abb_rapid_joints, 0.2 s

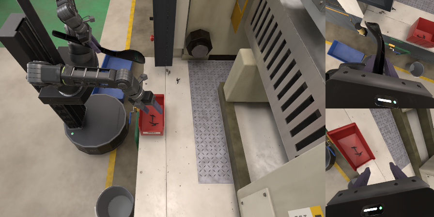R joints 65 21 63 84 142 -61 -76, 589 -420 1085, 42 0 -91, 88 -26 41, 68. L joints -54 -2 16 121 154 -81 83, 254 -12 1115, 31 11 -94, 14 -99 -7, 32. Torso joints 541. Camera 627 -937 1937, 1 53 -85, 100 0 1
T_ROB_R: MoveAbsJ [65.0,20.8,62.9,83.9,141.8,-60.9,-76.3], vmax, fine, tool0;
T_ROB_R: g_MoveTo 68.0;
T_ROB_L: MoveAbsJ [-54.3,-1.7,16.2,121.1,154.0,-80.9,83.1], vmax, fine, tool0;
T_ROB_L: g_MoveTo 31.9;
Set_torso [541.1];

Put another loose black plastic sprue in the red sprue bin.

T_ROB_L: MoveAbsJ [-36.7,-4.0,31.1,123.1,153.9,-81.1,82.0], vmax, fine, tool0;
T_ROB_L: g_MoveTo 0.0;
